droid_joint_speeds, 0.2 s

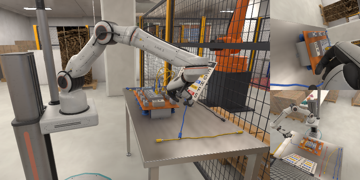R joints 43 41 73 -99 -112 47, 612 -277 1058, 51 19 -84, -28 96 5, 16, tips 24 40 155, 25 94 157, 9 62 105, -14 57 94, -30 55 85. Torso joints 588. Base. Camera 123 -958 1368, 30 91 -28, 95 -32 -1

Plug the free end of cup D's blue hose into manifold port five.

[0.03, 0.44, -0.90, -0.10, -0.58, 0.73, 0.88, 0.000, 0.000, 0.000, 0.000, 0.000, 0.000, 0.000, 0.000, 0.000, 0.000, 0.000, 0.000, 0.000, 0.000, 0.000, 0.000, 0.000, 0.000, 0.00]
